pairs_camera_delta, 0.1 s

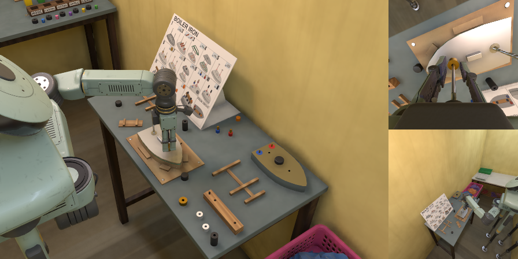R -90 43 1378, -1 74 67, -23 -66 72, 31. Base. Camera 1023, 0 -75 -67

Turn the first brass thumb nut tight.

position x=-1 y=+0 z=+0 rotation rx=+0.1 ry=-21.3 rz=-19.4 | base forward=+0 left=+0 turn_left=+0.0
